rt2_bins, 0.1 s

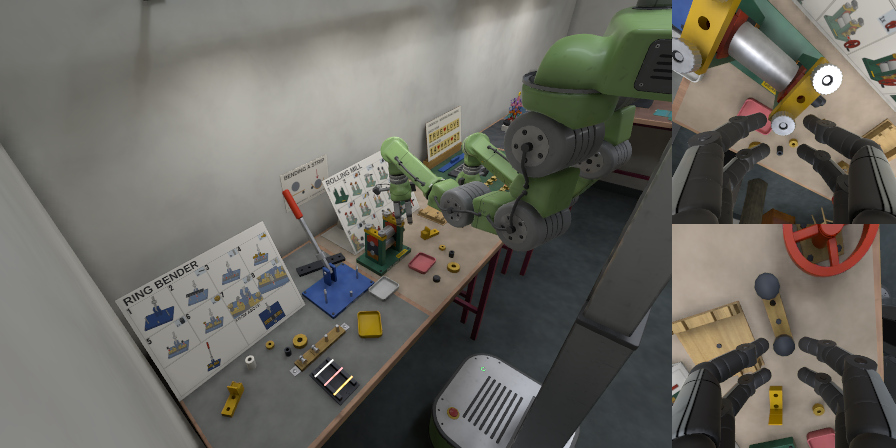R 412 -270 94, 0 1 -100, -96 27 0, 30, tips 18 -23 146, 18 23 146, -18 22 146, -18 -22 147. L 489 26 163, -13 -10 -99, 60 -80 0, 37, tips 18 27 147, 18 -26 147, -18 -23 146, -18 23 146. Base. Camera -63 849 841, 60 -55 -58, -71 -70 -7

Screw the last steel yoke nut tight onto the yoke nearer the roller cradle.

0 128 128 128 128 128 128 196 128 128 128 128 128 128 128 128 128 128 128 128 128 128 129 128 128 128 178 128 124 127 128 130 128 128 128 128 128 128 128 128 128 128
